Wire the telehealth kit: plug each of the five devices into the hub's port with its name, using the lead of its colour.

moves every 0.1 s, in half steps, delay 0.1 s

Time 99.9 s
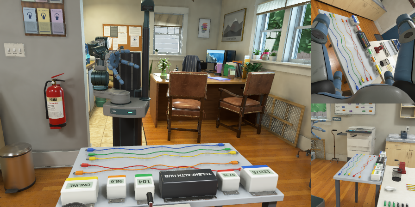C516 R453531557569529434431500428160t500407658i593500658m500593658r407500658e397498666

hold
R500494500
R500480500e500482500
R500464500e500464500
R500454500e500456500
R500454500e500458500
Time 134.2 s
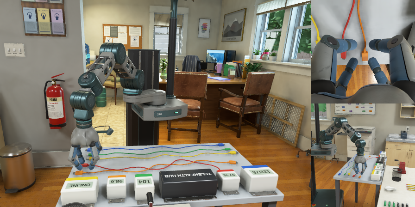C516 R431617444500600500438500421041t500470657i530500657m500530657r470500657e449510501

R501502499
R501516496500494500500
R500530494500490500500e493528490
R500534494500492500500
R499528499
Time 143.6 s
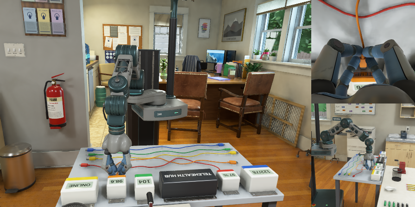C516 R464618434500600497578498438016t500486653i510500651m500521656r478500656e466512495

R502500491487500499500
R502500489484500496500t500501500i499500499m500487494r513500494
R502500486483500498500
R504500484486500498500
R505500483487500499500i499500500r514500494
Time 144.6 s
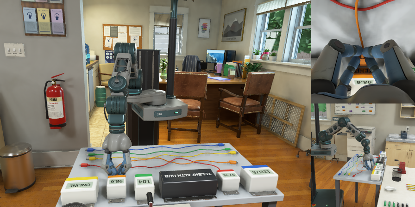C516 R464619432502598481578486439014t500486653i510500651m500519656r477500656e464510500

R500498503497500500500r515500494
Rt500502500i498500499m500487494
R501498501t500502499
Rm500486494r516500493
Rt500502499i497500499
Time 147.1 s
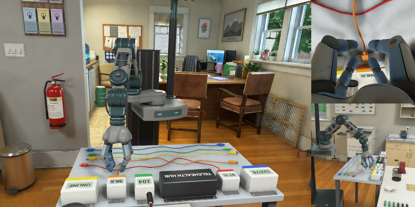C516 R463612435501597478568483429038t500471657i528500658m500529657r472500657e463504506

R477474519496536496500
R474480520497536494500
R468484520498538496500
R465490520497538497500
R465492520496536496500
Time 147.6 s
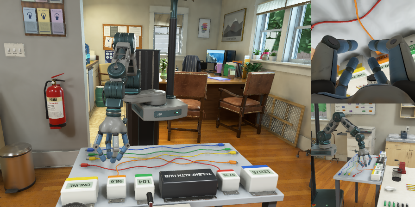C516 R456606441497597475539478411038t500472657i528500658m500529657r472500657e461498513

R466494523496536496500
R466496523497538494500
R467498521500536494500
R467502518504536496500
R468506520508536494500
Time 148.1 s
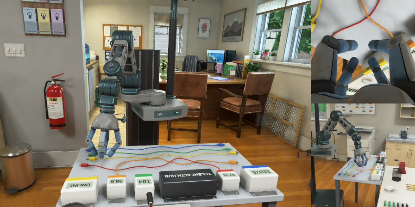C516 R447605446492596474506475403038t500472657i528500658m500529657r472500657e458496518

R471508520510536493500e484510499
R471510520510534493500
R470510521508534491500
R472512518509536490500
R472512518510536493500
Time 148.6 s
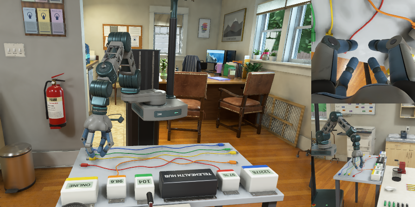C516 R438608453493599486468485407038t500472657i528500658m500529657r472500657e453498516

R474512517510532493500
R477514517510530493500
R478520515508532494500
R481526512508532494500
R489528506508530491500
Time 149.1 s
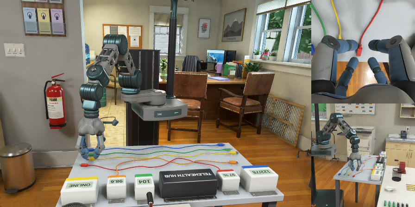C516 R432612457496600496443494418038t500472657i528500658m500529657r472500657e450501513

R494526503507526493500
R499516501504516496500
hold
R500500500
hold
hold
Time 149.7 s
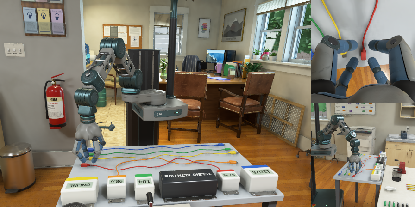C516 R431617457501600500431500428038t500472657i528500658m500529657r472500657e447505509

hold
R501516499500502503500
R503532497500506503500
R503534497
R500528500
R499516501
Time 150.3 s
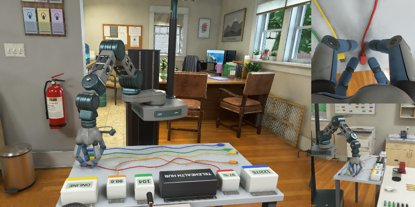C516 R431623457499600500429500430038t500472657i528500658m500529657r472500657e447508506

R500508500t500506500i494500500m500495500r506500500
R500504500t500512500i488500500m500489500r512500500
Rt500512500i488500500m500488500r512500500
R499506501t500502499i497500499m500497499r503500499
R500506500t500502498i495500497m500494496r507500496
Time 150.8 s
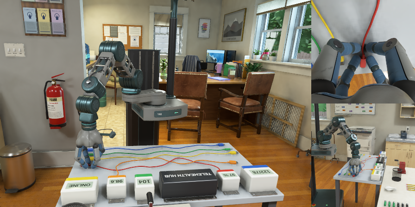C516 R431624457499600500429499430019t500483657i518500657m500521658r480500658e447508506

Rt500504496i491500494m500488493r512500493
Rt500506496i489500494m500486493r514500493
Ri493500496m500487494
Rt500502499r512500494
R500496500t500501500
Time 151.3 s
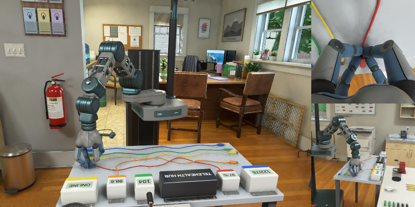C516 R431624457499600500429499430014t500487653i510500652m500520656r481500656e447508506

R503488500t500499501i502500501m500491496r509500496
R503478500t500494503i509500504m500499499r501500499
R507474501
R510476501t500499500i501500500m500493497r507500497
R511478500t500506497i492500496m500486494r513500494
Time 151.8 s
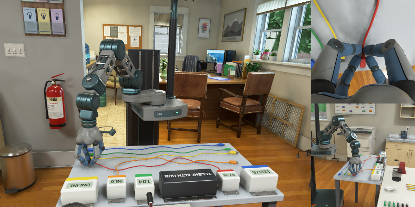C516 R432620457499600500429499430021t500482656i517500655m500522656r480500656e448505508

R507486498r513500494
hold
R500500500t500501500
Rt500495502i506500502m500496498r504500498
Rt500494503i508500504m500498500r501500500
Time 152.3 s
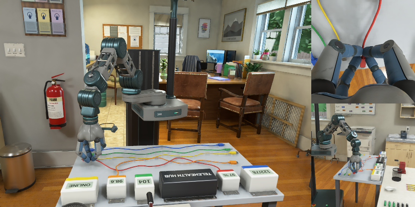C516 R433617457499600500429499430014t500487653i510500652m500520656r481500656e449504508

Rt500497501i504500502m500495498r504500498
Rt500503499i496500498m500489495r511500495
Rt500506497i492500495m500486493r513500493
Ri493500497r513500494
Rt500502499
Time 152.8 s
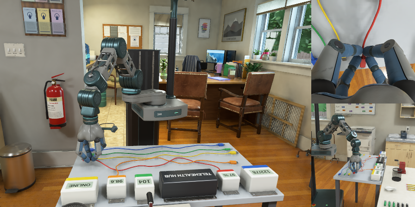C516 R433617457499600500429499430014t500487653i510500652m500520656r482500656e449504508

Rt500499500i500500501m500489495r510500495
Rt500494503i509500504m500498499r501500500
hold
Rt500499501i503500501m500494497r506500497
Rt500505497i493500496m500488494r512500494
Rt500506497i491500496m500486494r513500494
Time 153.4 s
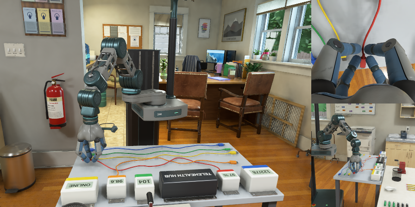C516 R433617457499600500429499430019t500483655i516500655m500521656r481500656e449504508

R497506500m500487494r512500494
R494516500
R492524500t500498501i501500501m500491496r508500496
R490526499499500499500t500494503i508500504m500498500r501500500
R493520499t500493503i509500504m500499500r500500499
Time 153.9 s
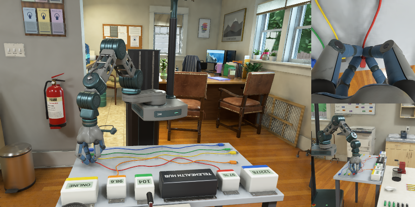C516 R432621457499600500429500430015t500487653i510500652m500521656r481500656e448506507

Rt500492502i511500503m500502500r497500500
Rt500491501i512500502m500505500r493500500
R501500501t500492501i510500501m500506500r492500501
Ri507500501
Ri503500501
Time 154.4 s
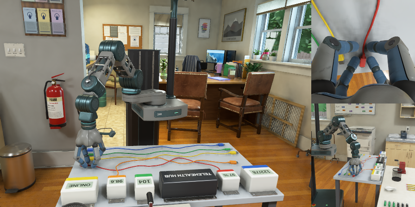C516 R431623457500600500429500430035t500473657i527500657m500527657r473500657e447508506

hold
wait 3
R500496500
R500488500
R500480500
R500476500
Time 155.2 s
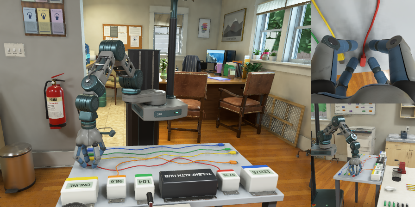C516 R431622457500600500429500430037t500472657i529500658m500528657r471500657e447506507

R500476500
R500482500
R500490500
R500496500
hold
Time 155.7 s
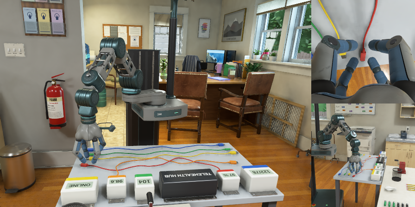C516 R431617457500600500429500430037t500472657i529500658m500528657r471500657e448504509

hold
hold
hold
R500500500501502499500
hold
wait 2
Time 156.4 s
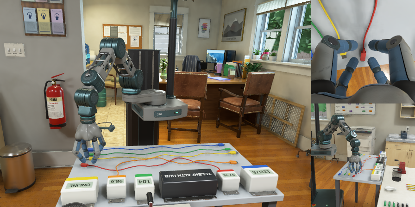C516 R431617457501600500428501430037t500472657i529500658m500528657r471500657e448504509

R500516497501512501500e497514497
R498530496500520503500e497522489
R497532497499514501500
R501526499
R500518500500502500500
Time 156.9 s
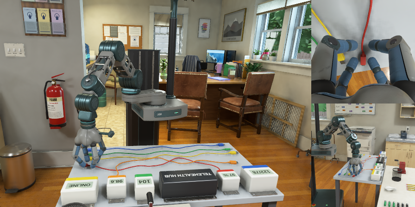C516 R431623456500600500422500438037t500472657i529500658m500528657r471500657e447509506

R499508499t500505500i494500500m500495500r505500500
R500504500t500511500i488500500m500489500r511500500
R499506501t500512500i488500500m500489500r512500500
Rt500501499i497500499m500498499r502500499
Rt500501498i495500497m500494497r506500497
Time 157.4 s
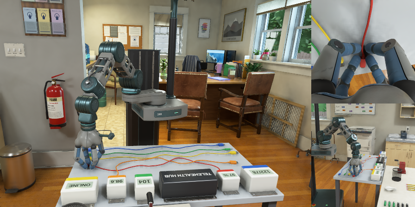C516 R431624456500600500421500438019t500482657i518500657m500521658r479500658e447509506

Rt500504497i491500494m500489494r511500494
R500504503t500507496i489500493m500487493r513500493
Ri492500496
R501502501t500502499i497500498m500488494r512500494
R501496501t500502500i498500499m500487494r513500494
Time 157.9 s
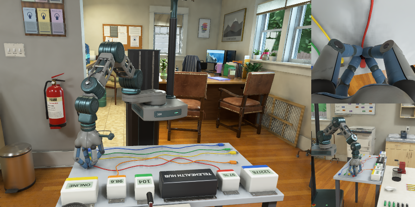C516 R431624456499600500421500438014t500486653i509500651m500519656r480500656e447509506

R501488501i498500499
R503478500
R506474500i497500499
R510474498t500502499
R510478498
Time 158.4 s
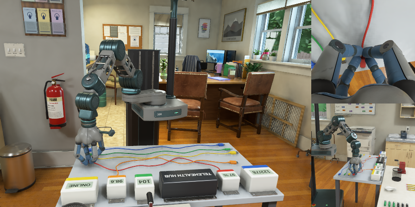C516 R432620456500600500421500438013t500487654i509500652m500519656r480500656e448507507

R507486498
hold
hold
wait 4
R499500499
hold
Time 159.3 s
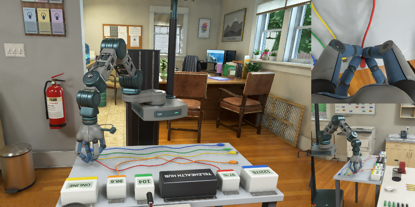C516 R433618456500600500421500438013t500487654i509500652m500519656r480500656e449505508

hold
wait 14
R504496501499492501500
R509490502497484503500
R512484505499476504500
R514480508497470506500
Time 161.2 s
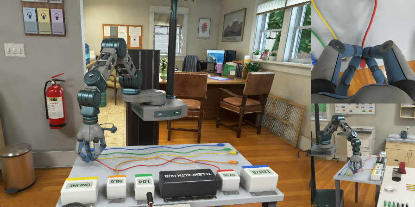C516 R433617456499600499425498434013t500487654i509500652m500519656r480500656e450504509

R516478506496466507500
R517478508496464507500
R519478506497464506500
R517478508497464506500
R517478508497464506500
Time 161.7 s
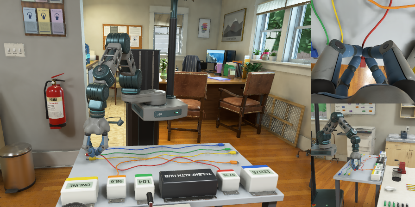C516 R438611458494600495450492414013t500487654i509500652m500519656r480500656e454499514

R517478508497464506500
R517480505496466507500
R519480506496466507500
R520480508497464506500t500500501i501500501m500491496r510500496
R520480508497464506500t500495503i508500504m500498500r503500500
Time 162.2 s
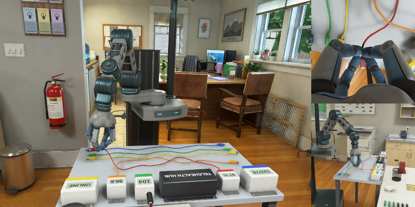C516 R443605460490599488485486402013t500487654i509500652m500519656r480500656e458493522

R520482508497466506500
R521484506497466506500t500498500i503500501m500495498r506500498
R521484506496464507500t500504497i494500497m500488494r512500494
R524486506496464507500t500507497i490500495m500485493r515500493
R524486506497464506500t500505498i492500496r514500493
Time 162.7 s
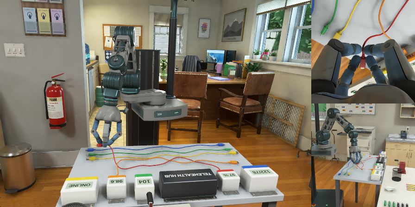C516 R448600461489598481519483403015t500485654i511500653m500520657r480500657e460489529

R524488506497464506500i496500498
R524490506496466504500t500496502i505500503m500495498r505500498
R529490507496466504500t500495502i507500503m500497499r502500499e501496525
R549490509493468505500i506500503m500497499
R571492511492470503500t500501499i499500499m500491496r509500496
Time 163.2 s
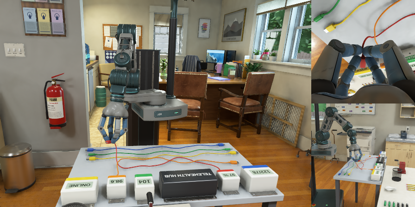C516 R456597463491596474550482415018t500484656i514500655m500520657r479500657e462487535

R591498513490472502500t500506497i491500495m500486493r515500493
R600504513489474500500m500486493
R602508513490476499500i494500497m500486493
R605510513490476499500t500499500i500500501m500490495r510500495
R605512513489476498500t500495503i507500504m500497499r502500499
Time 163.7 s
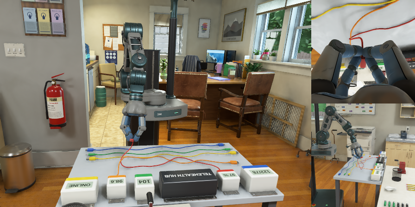C516 R481597466498593463570475433013t500487654i509500652m500520657r481500657e470485538

R602512510490478499500
R596522496503482500500t500498501i503500501m500495498r506500498
R590534476516488501500t500504498i495500497m500489495r512500495e551524441
R573548453526494502500t500506497i491500495m500485493r515500493
R554554441533498503500m500486493
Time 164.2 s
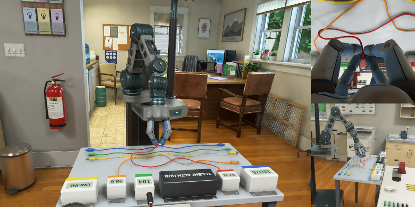C516 R506603465504593464579475444017t500484655i513500654m500520657r480500657e481487530

R536550440530498503500
R523542448523498502500t500498501i503500502m500494497r506500497
R517530455518500501500t500500501i500500501m500490495r510500495
R512524457517500502500t500503499i495500498m500485493r515500493
R508520459514498502500t500504498i494500497
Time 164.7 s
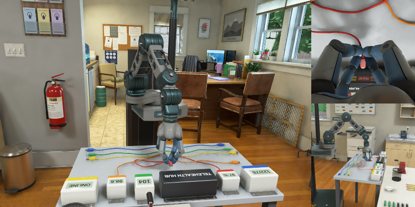C516 R515615452501599488580492441015t500486655i511500653m500520657r480500657e492500506

R506516464513500501500t500504498i494500497
R502508480m500485493r515500493
R501502493
hold
hold
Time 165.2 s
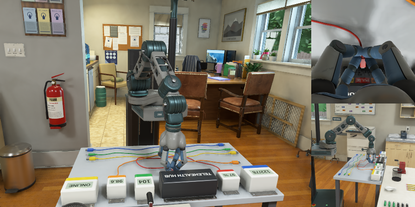C516 R517618445500600498581498441013t500488654i508500653m500519657r481500657e495507497

hold
hold
hold
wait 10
R501500490
R502500480
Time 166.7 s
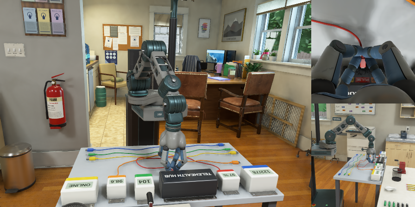C516 R517618444500600497581498441013t500488654i508500653m500519657r481500657e495507497

R502500480
R502500486
R500500492
R501500493
R501498493
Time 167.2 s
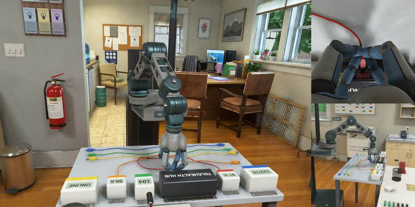C516 R517618441500600497581498441013t500488654i508500653m500519657r481500657e496508495

R501498493497500500500
R502500491493500499500
R502500491486500498500m500485493
R501500490483500498500
R501498487483500498500
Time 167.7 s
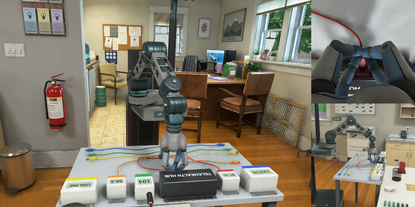C516 R518618440501600492581494441012t500488654i508500653m500519657r481500657e496508496

R501500484486502498500
R502498483489502498500
R502498480489500498500
R503498479489500498500
R502496483
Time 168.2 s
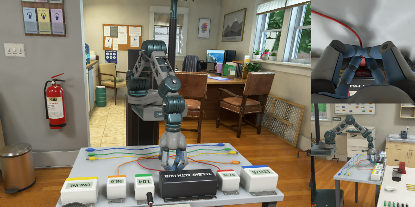C516 R517619440502599483581488442012t500488654i508500653m500519657r482500657e495506499

R501498490
R501498496
R500498500496500499500
Rr515500493
hold
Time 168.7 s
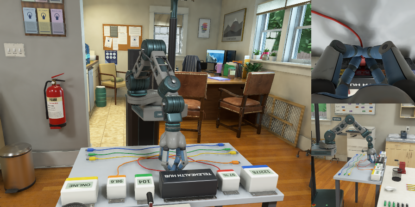C516 R518619439503598480581486442012t500488654i508500653m500519657r481500657e495505500

hold
hold
Rm500484492
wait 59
Rm500485493
R500500500500500500500t500499500i501500500m500490495r509500495
Rt500491502i511500503m500500498r500500498
R500500503t500487503i516500504m500505500r494500500
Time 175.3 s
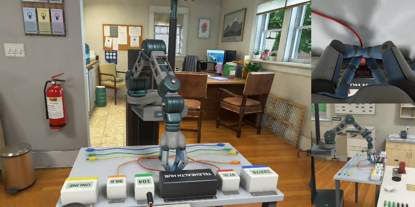C516 R518619439503598480581486442014t500487654i509500653m500520657r481500657e495505500

Rt500488503i514500504m500506500r494500500
R500500503t500492502m500505501r494500501
R500498503t500498501i504500501r497500501e495506506
R500496503m500501500r499500500e496504504
R497492506t500501500
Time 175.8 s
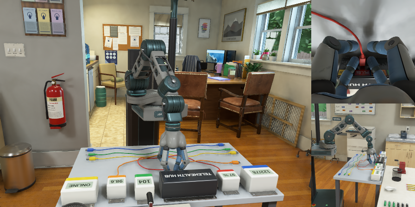C516 R518618440503598480580486442033t500474658i525500657m500526658r474500657e494506501

R500486506500498500500t500496500i505500500m500504500r496500500
R499476510497492500500
R502470515496486502500
R516464521492478503500
R532462527489472503500
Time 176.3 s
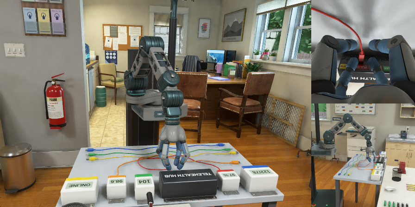C516 R518613443504597478585485449041t500470658i530500657m500530658r470500658e492502505

R548470531486470503500
R559482530486468503500
R566490528486466503500
R565492527486468503500
R565492527486468503500
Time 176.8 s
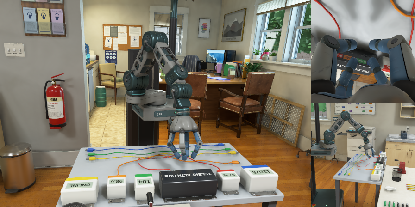C516 R534606451510593466597483482041t500470658i530500657m500530658r470500658e497496515

R566494528486468503500
R563498528486468503500
R563498526487468505500
R562500524496468507500e527506506
R560502523506468511500e528510496
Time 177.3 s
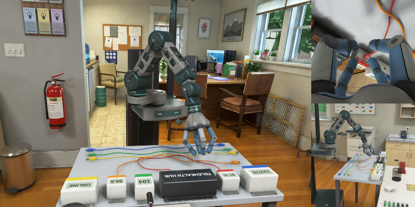C516 R550605457517590460598486510041t500470658i530500657m500530658r470500658e503495519

R557504520510470512500e532512489
R556506519513470512500e536512481
R556508519515470514500e536518481
R555510520516472515500e543520480
R556512522515472514500
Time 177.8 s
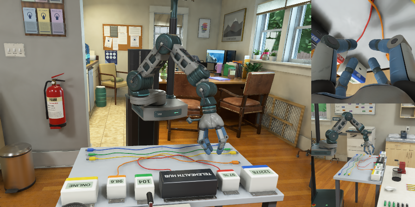C516 R566607463515596475593495537041t500470658i530500657m500530658r470500658e512498516

R557510520515470514500
R555510518515470514500
R552512518515472514500
R547516516513474512500
R542522517512476511500
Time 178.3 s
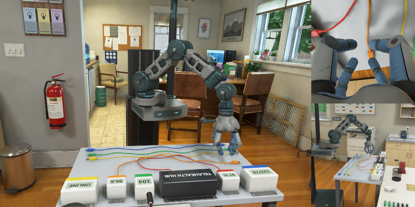C516 R580610469506599492580500560041t500470658i530500657m500530658r470500658e526504511

R529530510510478509500
R516534504509480508500
R506522500507488504500
hold
hold
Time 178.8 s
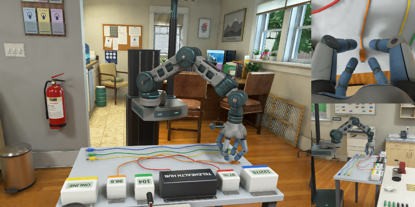C516 R585617471500600501569500572041t500470658i530500657m500530658r470500658e536512506

hold
R500516500497498500500
R499530499497494500500
R499532499
R500526497
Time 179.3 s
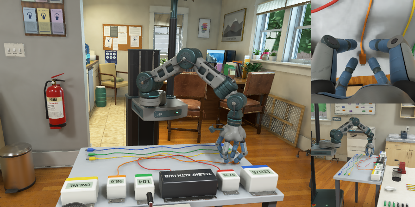C516 R585621471500600500567500574041t500470658i530500657m500530658r470500658e537513506

R499516499
R500508500t500507500i494500500m500494500r506500500
R500504500t500513500i488500500m500488500r512500500
Rt500512500i488500500m500488500r512500500
Rt500503498i496500498m500496498r504500498
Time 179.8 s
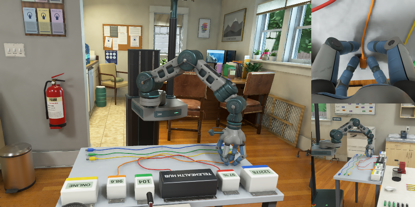C516 R585624471500600499567500574023t500481658i521500658m500523658r477500658e538515505

Rt500502497i495500496m500492495r508500495
Rt500505496i491500494m500487492r513500492
Rt500506497i491500495m500486493r514500493
Rm500487494
Rt500502499i496500499m500486494r514500494
